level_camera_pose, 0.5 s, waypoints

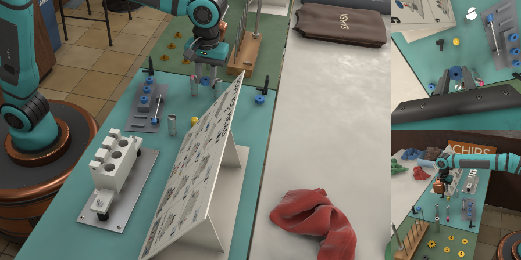R 32 633 845, 0 100 1, -95 0 32, 28. Camera 1572, 0 70 71, 100 0 0
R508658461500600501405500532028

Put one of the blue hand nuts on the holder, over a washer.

R473663431500600500406500467000
